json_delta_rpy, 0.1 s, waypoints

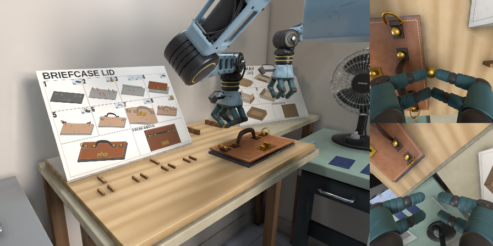R 331 -240 149, 0 0 -100, 79 -62 0, 19, tips 19 -17 109, 19 18 109, -19 18 109, -19 -18 109. L 387 -4 73, 1 0 -100, 100 -7 1, 10, tips 19 13 109, 19 -13 108, -19 -6 108, -19 6 108. Base. Camera -135 660 314, 72 -64 -26, -67 -75 -1

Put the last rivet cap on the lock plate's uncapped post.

{"right": {"position": {"x": 0.4, "y": -0.4, "z": -0.3}, "rotation": {"roll": -0.3, "pitch": 0.0, "yaw": 0.1}, "grip": 0.16, "thumb": {"thumb_x": 0.0, "thumb_y": 0.0, "thumb_z": -0.1}, "index": {"index_x": 0.0, "index_y": 0.1, "index_z": 0.1}, "middle": {"middle_x": 0.0, "middle_y": -0.6, "middle_z": -0.2}, "ring": {"ring_x": 0.0, "ring_y": -0.1, "ring_z": -0.1}}, "left": {"position": {"x": -62.4, "y": -24.7, "z": 20.0}, "rotation": {"roll": -0.1, "pitch": 0.5, "yaw": -8.5}, "grip": 0.00, "thumb": {"thumb_x": 0.0, "thumb_y": -2.6, "thumb_z": -1.6}, "index": {"index_x": 0.0, "index_y": 4.9, "index_z": -2.8}, "middle": {"middle_x": 0.0, "middle_y": 3.9, "middle_z": -2.9}, "ring": {"ring_x": 0.0, "ring_y": -3.9, "ring_z": -2.9}}, "base": {"forward": 0.2, "left": -0.5, "turn_left": 0.0}}
